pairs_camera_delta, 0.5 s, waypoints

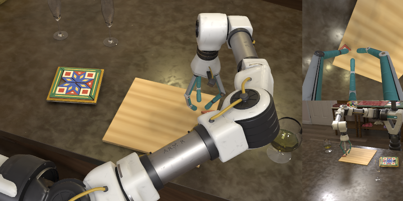R 155 12 1309, -1 70 72, -91 -30 28, 29, tips 0 -20 199, 18 11 199, -18 11 199. Base. Camera 1820, 0 -70 -72

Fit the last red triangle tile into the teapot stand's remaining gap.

position x=+28 y=+11 z=-1 rotation rx=-0.1 ry=+0.9 rz=+0.4 grip=+1 thumb thumb_x=+0 thumb_y=+0 thumb_z=+0 index index_x=-1 index_y=+0 index_z=+0 middle middle_x=+0 middle_y=+0 middle_z=+0 | base forward=+0 left=+0 turn_left=+0.0
